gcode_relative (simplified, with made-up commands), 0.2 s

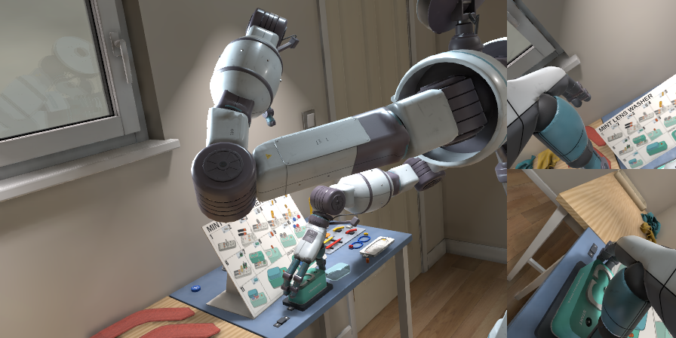R 487 177 49, 21 2 -98, -6 100 1, 119, tips 21 -28 144, 30 146 143, 6 144 146. L 536 272 560, 0 0 -100, -100 0 0, 119, tips 22 14 152, 30 -130 154, 6 -130 154. Base. Camera -348 1169 740, 69 -69 -24, -72 -68 -14

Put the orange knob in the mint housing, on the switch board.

T1 G91 G1 X0.1 Y0.0 Z1.1
T1 M100 (index) -0.1 -2.1 1.3
